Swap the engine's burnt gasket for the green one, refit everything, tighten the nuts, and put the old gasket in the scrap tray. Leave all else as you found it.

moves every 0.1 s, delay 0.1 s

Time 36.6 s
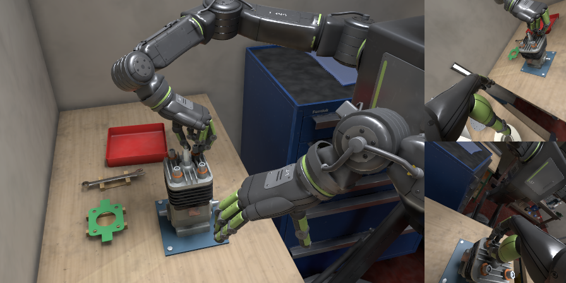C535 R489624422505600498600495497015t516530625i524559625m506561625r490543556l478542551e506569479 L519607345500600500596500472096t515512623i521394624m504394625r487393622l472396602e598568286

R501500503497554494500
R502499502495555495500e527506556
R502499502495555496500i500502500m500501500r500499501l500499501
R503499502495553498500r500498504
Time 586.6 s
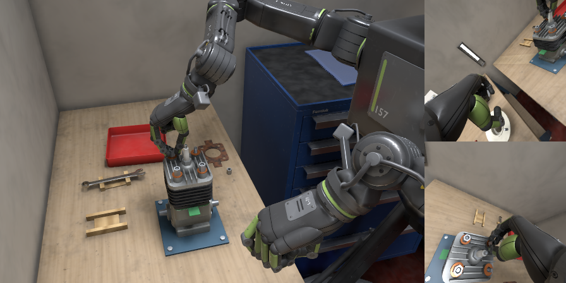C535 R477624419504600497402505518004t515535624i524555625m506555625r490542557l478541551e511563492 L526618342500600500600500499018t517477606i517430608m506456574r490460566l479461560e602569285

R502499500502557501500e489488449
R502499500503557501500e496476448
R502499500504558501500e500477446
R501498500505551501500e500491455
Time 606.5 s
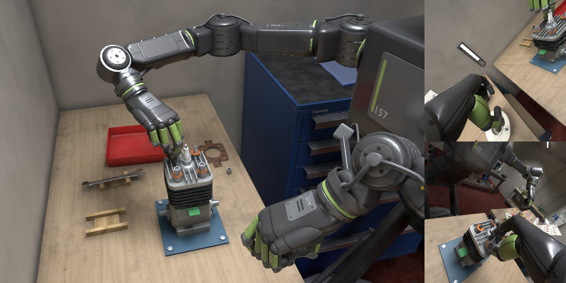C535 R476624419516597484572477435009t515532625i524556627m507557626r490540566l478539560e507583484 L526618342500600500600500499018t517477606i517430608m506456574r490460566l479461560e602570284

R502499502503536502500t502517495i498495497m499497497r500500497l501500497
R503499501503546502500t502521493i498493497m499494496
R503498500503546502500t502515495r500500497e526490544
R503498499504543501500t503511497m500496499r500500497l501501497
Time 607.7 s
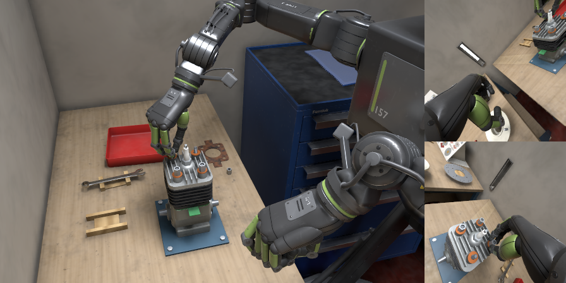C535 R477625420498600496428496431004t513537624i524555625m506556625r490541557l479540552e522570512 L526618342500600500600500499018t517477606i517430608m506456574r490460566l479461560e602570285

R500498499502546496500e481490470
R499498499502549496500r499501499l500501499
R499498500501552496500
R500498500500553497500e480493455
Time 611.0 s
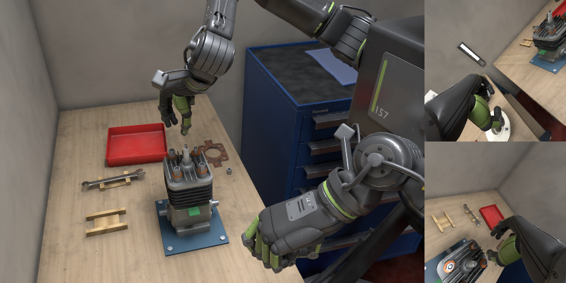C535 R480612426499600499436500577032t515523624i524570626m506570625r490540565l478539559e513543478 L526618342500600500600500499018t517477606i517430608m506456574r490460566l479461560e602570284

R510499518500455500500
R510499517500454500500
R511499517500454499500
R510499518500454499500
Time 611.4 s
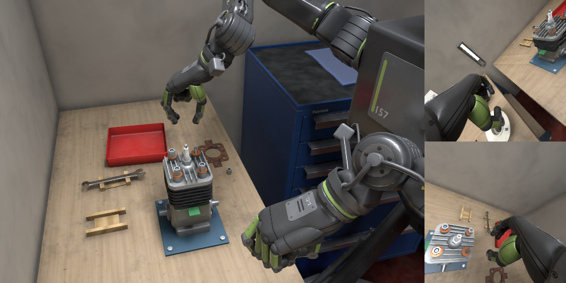C535 R484612434500600499400500509032t515523624i524570626m506570625r490540566l478539560e522550505 L526618342500600500600500499018t517477606i517430608m506456574r490460566l479461560e602570284

R511501518500455499500
R514507518500456499500
R517514517501458499500
R520522518501459500500
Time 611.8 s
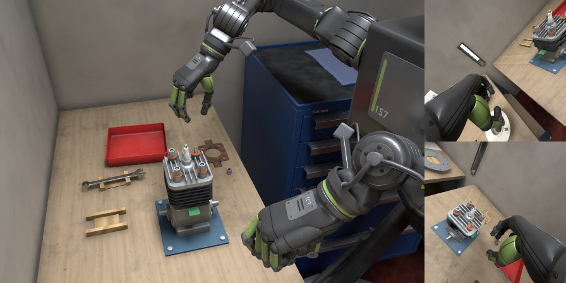C535 R489614443501600499416500445032t515523624i524570626m506570625r490540566l478539560e538567526 L526617342500600500600500499018t517477606i517430608m506456574r490460566l479461560e602570285

R523528519500459500500
R525531519501459500500
R526532519501459500500
R526534520501459500500
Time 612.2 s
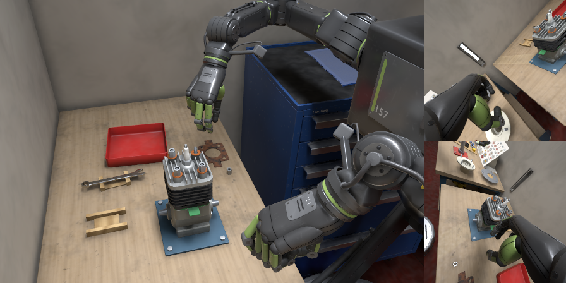C535 R499627451500600501463501407032t515523624i524570626m506570625r490540566l478539560e550580534 L526618342500600500600500499018t517477606i517430608m506456574r490460566l479461560e602570285

R525537519501459500500
R522542516501463500500
R515550512501472500500
R508552508500482501500
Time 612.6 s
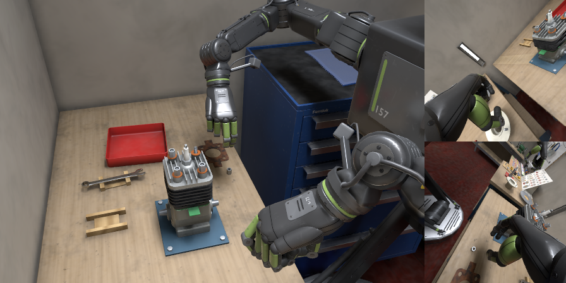C535 R508646459499600502518503402032t515523624i524570626m506570625r490540566l478539560e552582535 L526618342500600500600500499018t517477606i517430608m506456574r490460566l479461560e602570285

R504546505500489501500
R503535502500494501500e483500491
R502522500e490504495 Le500501499
R501511500e496503496
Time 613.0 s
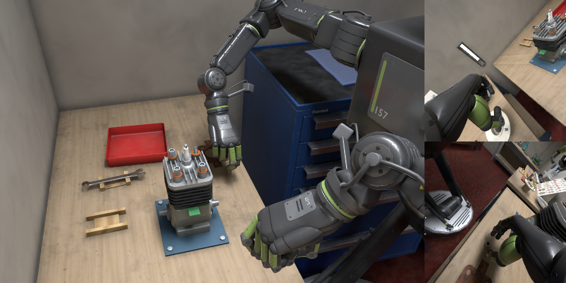C535 R509665461498600502533503406032t515523624i524570626m506570625r490540566l478539560e544580531 L525618342500600500600500499018t517477606i517430608m506456574r490460566l479461560e602570285

R501504500e498500498
Re499500498
hold
hold
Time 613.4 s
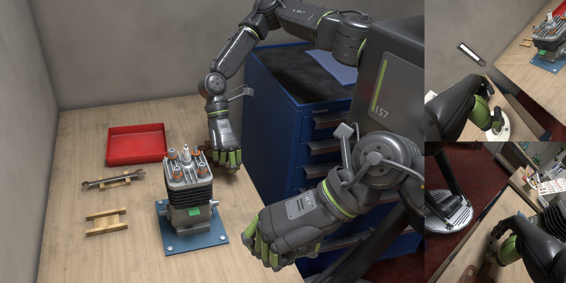C535 R509667461498600502533503405032t515523624i524570626m506570625r490540566l478539560e542581530 L526617342500600500600500499018t517477606i517430608m506456574r490460566l479461560e602570285

hold
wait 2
R502498500
hold
hold
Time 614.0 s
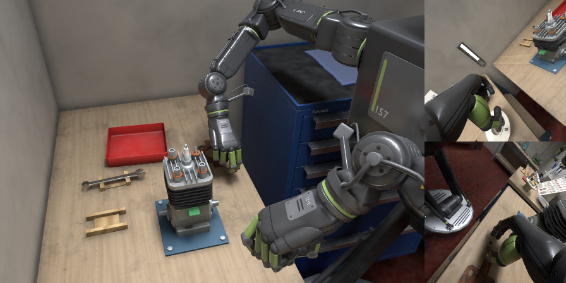C535 R509667461498600502532503405032t515523624i524570626m506570625r490540566l478539560e543581530 L526618342500600500600500499018t517477606i517430608m506456574r490460566l479461560e602570285

hold
R502502499500512500500t500504500i500494500m500496500
R502505498500522500500
R502507499500516500500t500504500i500494499m500496500
R501507499t500504500i500494499m500496500
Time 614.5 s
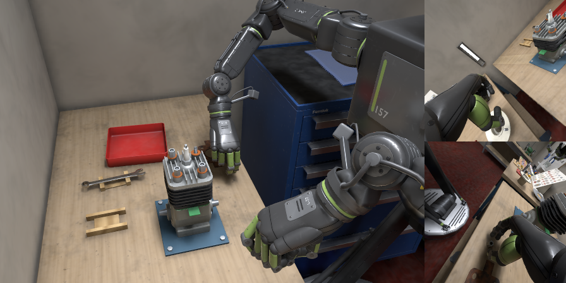C535 R510668461498600503516503401025t515526624i524566626m506567625r490540566l478539560e546581532 L526618342500600500600500499018t517477606i517430608m506456574r490460566l479461560e602570285

R500506499t500504500i500494500m500496500
R501503500i500496500m500496500
R501501500500500500500t500504500i500496500m500495500
R501499500500501500500t500504500i500495500m500496500
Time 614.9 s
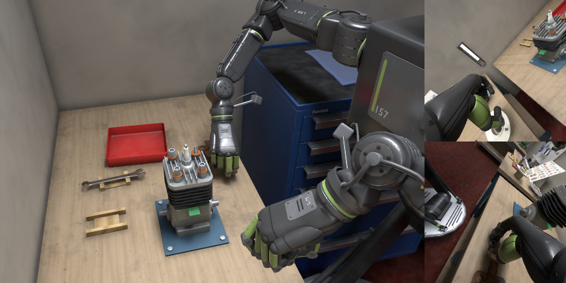C535 R510671461498600503512503401016t515530624i524559625m506563625r490540566l478539560e545581531 L525618342500600500600500499018t517477606i517430608m506456574r490460566l479461560e602570285

Rt500504500m500495500
R501499500500499500500t500504500i500495500m500495500
R501499499t500502500i500495500m500495500
Rt500504499i499498499m500499499
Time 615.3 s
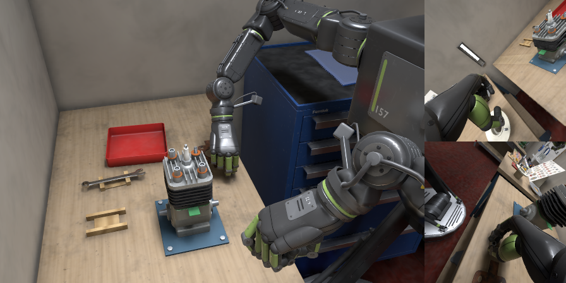C535 R510671461499600503512503401008t515533624i524555626m506558625r490540566l478539560e545581531 L526618342500600500600500499018t517477606i517430608m506456574r490460566l479461560e602570285

Rt501510497i498497498m500498498r500500498l501500498
R501499500t502515495i498496498m500496497r500500497
Rt501510497i499497499m500496498l501500497
R501497500t501508497i499496498r500500497
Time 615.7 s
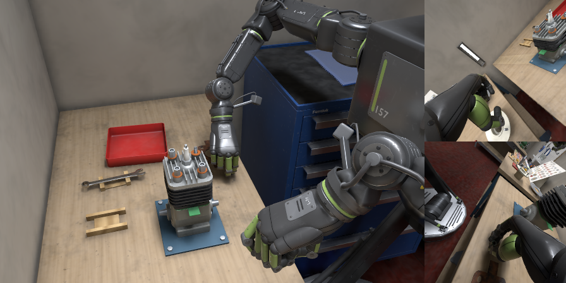C535 R510671461499600503512503401005t515535624i523554625m506558625r490540565l479540558e545581531 L526618342500600500600500499018t517477606i517430608m506456574r490460566l479461560e602570285

R501494500t500507498i499495498r500500497l501500498
R501488499l500500498
R500481499500498501500r500500497l500500498
R493469496500491500500
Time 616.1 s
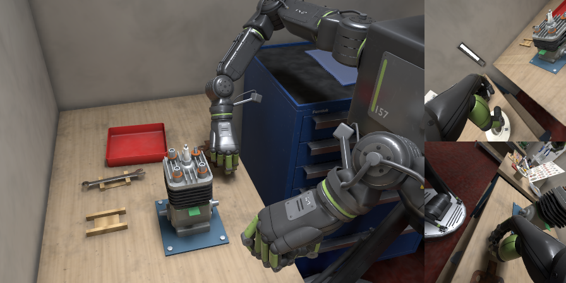C535 R510669461499600502512503401005t515535624i524554625m506558625r490540561l479540556e546581532 L526618342500600500600500499018t517477606i517430608m506456574r490460566l479461560e602570285

R485459493500483500500r500501497l500501498
R478453490500475500500t501509497m500495497r500501497l500501498
R474450487501470500500t501511496i499495498m500494497l500501498
R473449486501469500500t501512496i499494498r500501498l500501498
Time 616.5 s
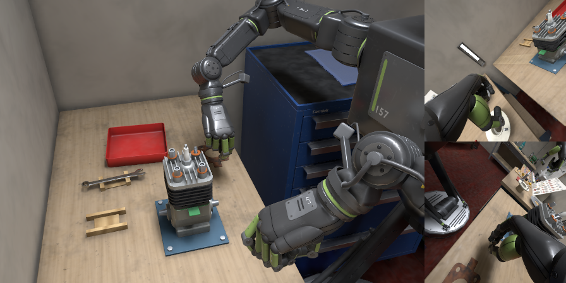C535 R504652458498600502535503406005t515535624i524554625m506557625r490541558l478540553e542579530 L526617342500600500600500499018t517477606i517430608m506456574r490460566l479461560e602570285

R473449487500468500500
R473448487500468500500m499493497r500501499l500501499
R475450486501468500500r500502499
R482459483501466500500
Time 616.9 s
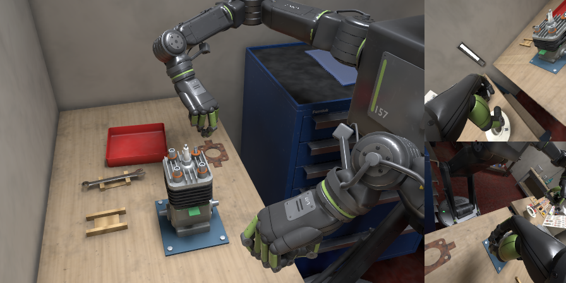C535 R491630452496600500575503434004t515536624i524553625m506557625r490542556l478542551e525573516 L525618342500600500600500499018t517477606i517430608m506456574r490460566l479461560e602570285

R489469478501463500500
R498479473501460500500
R504487470501458500500
R507490469501457500500e483483453
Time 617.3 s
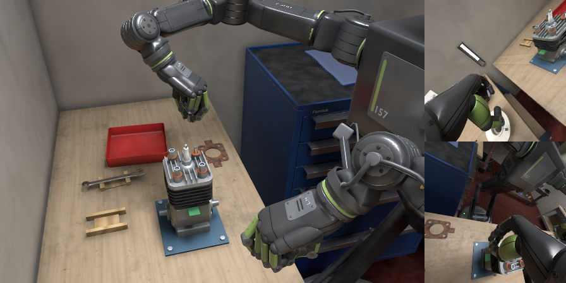C535 R486616442496600499599504485004t515536624i524553625m506557624r490543556l478542551e512567497 L526618342500600500600500499018t517477606i517430608m506456574r490460566l479461560e602570285

R507491469501457500500t502512496i498493497e490470452
R507491470500459500500e495469454
R507494473500463500500e497481461
R505504482500474500500t502510497i498495498m500495498e497495475
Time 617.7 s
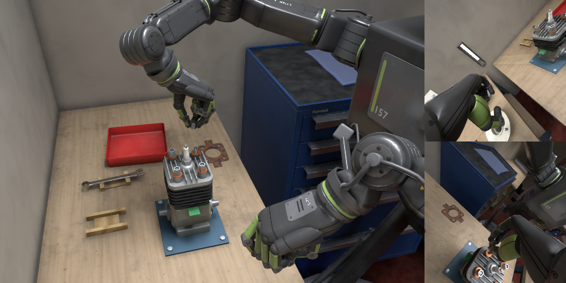C535 R488613430497600498591504541003t515536623i524553625m506557624r490543556l478542551e508557477 L526618342500600500600500499018t517477606i517430608m506456574r490460566l479461560e602570285

R502514491500486500500t502508498i498496499m500496499
R501516498500494500500
R501513501t501508498
R501507501i499494498
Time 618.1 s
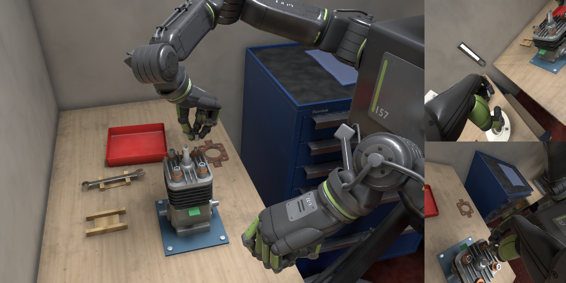C535 R490616422497600497572504569004t515536624i524554626m506557625r490543556l478542551e507557470 L526618342500600500600500499018t517477606i517430608m506456574r490460566l479461560e602570284

R501501501
hold
hold
hold
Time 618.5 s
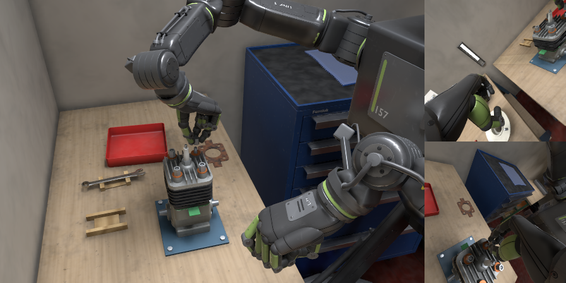C535 R490618422497600497572504570004t515536624i524553626m506557625r490543556l478542551e506558470 L526618342500600500600500499018t517477606i517430608m506456574r490460566l479461560e602570284

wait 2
R500500502
hold
R501499501
hold
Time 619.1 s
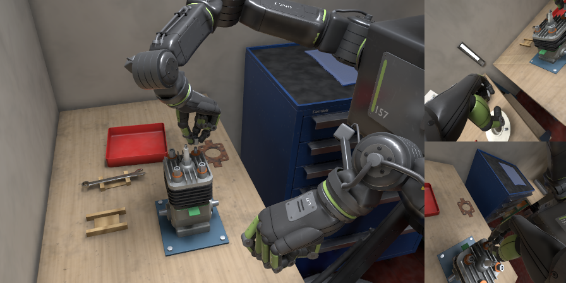C535 R490619423497600497572504569004t515536624i524553626m506557625r490543556l478542551e506558470 L526618342500600500600500499018t517477606i517430608m506456574r490460566l479461560e602570284

hold
R501504501
R500508501
R500507501
R501504500
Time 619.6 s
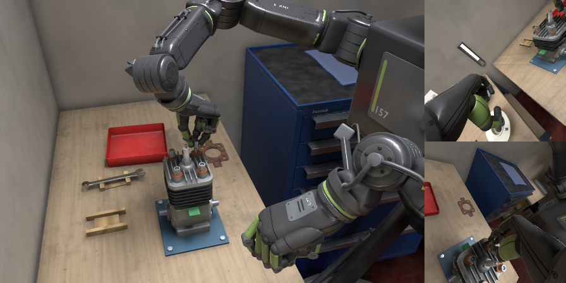C535 R490621423497600497572504569004t515536624i524553626m506557625r490543556l478542551e506559470 L526618342500600500600500499018t517477606i517430608m506456574r490460566l479461560e602570284

R501504500
R501504501
R501504501
R501503501
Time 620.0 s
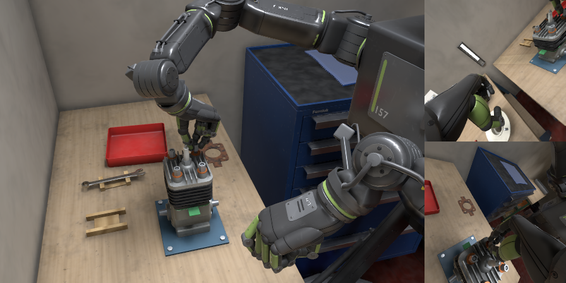C535 R490623423497600497572504569004t515536624i524553626m506557625r490543556l478542551e506560470 L526618342500600500600500499018t517477606i517430608m506456574r490460566l479461560e602570284

hold
R501500500
hold
hold
R501500501500511499500t501511497i498494498m500496498e500500500
